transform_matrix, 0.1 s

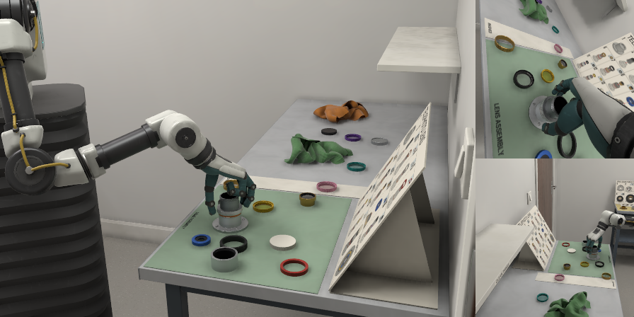R 443 -321 52, 3 -4 -100, 98 21 2, 67, tips 15 6 124, 24 88 126, 6 88 125, -10 41 61, -22 40 55. Base. Camera 159 -1483 604, 24 91 -34, 96 -27 -3
matrix: -0.206 0.978 0.027 0.443 0.978 0.207 -0.040 -0.321 -0.045 0.018 -0.999 0.052; gripper: 0.067; thumb: 0.015 0.006 0.124; index: 0.024 0.088 0.126; middle: 0.006 0.088 0.125; ring: -0.010 0.041 0.061; little: -0.022 0.040 0.055
base: 0.000 0.000 0.000

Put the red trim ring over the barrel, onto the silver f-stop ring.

gripper: 0.068; middle: 0.006 0.089 0.125; ring: -0.010 0.041 0.063; little: -0.021 0.039 0.059
